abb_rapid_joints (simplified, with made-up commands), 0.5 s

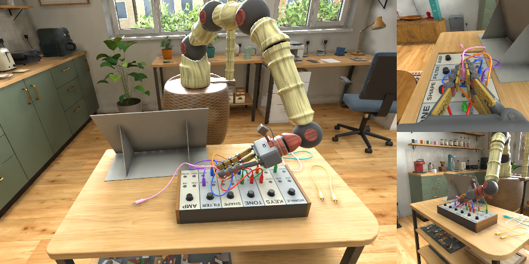R joints -28 52 27 65 -53 84 -31, 634 74 117, 0 -90 -44, -100 0 0, 10. Torso joints 246. Base. Camera 1210 -8 576, -88 1 -48, 3 100 -4
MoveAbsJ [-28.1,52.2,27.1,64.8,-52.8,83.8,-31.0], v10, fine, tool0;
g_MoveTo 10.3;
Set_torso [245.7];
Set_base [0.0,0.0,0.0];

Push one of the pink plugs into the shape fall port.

MoveAbsJ [-27.5,52.4,27.5,65.0,-53.4,83.1,-30.6], v20, fine, tool0;
g_MoveTo 6.8;
Set_base [0.0,0.1,0.0];
